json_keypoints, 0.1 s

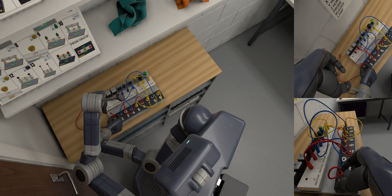R 481 -146 77, 47 -47 -75, -70 -71 1, 1, tips 16 36 124, 16 59 125, 7 45 63, -10 43 56, -22 42 51. L 462 -110 402, -19 23 -95, -61 73 30, 12, tips 15 -28 124, 15 -66 125, 6 -43 74, -10 -40 66, -21 -39 60. Base. Camera 156 74 1444, 15 -29 -95, -88 -47 1
{"right": {"points": [424.9, -90.1, 166.9, 488.8, -138.9, 77.2, 474.1, -153.9, 77.4], "thumb": [15.6, 36.2, 124.2], "index": [16.3, 59.4, 125.1], "middle": [6.8, 45.0, 62.7], "ring": [-10.1, 42.6, 56.1], "little": [-22.0, 41.7, 51.2]}, "left": {"points": [485.2, -137.7, 516.6, 452.4, -98.8, 406.8, 471.9, -122.0, 397.3], "thumb": [15.1, -27.8, 124.2], "index": [15.0, -65.7, 125.4], "middle": [6.2, -43.3, 74.3], "ring": [-9.9, -40.5, 66.0], "little": [-21.5, -38.7, 59.6]}, "base": [0.0, 0.0, 0.000]}

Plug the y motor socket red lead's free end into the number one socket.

{"right": {"points": [424.6, -89.4, 163.3, 488.1, -138.7, 73.7, 474.1, -153.0, 73.8], "thumb": [17.2, 52.2, 118.3], "index": [18.5, 44.2, 119.6], "middle": [6.8, 45.0, 62.6], "ring": [-10.5, 42.1, 55.9], "little": [-21.6, 41.8, 51.2]}, "left": {"points": [484.8, -137.9, 516.7, 452.2, -99.0, 406.9, 471.4, -122.0, 397.5], "thumb": [14.9, -27.9, 124.2], "index": [14.9, -65.9, 125.6], "middle": [5.7, -43.9, 73.8], "ring": [-9.9, -40.5, 66.1], "little": [-21.2, -38.7, 59.6]}, "base": [0.0, -0.2, 0.000]}
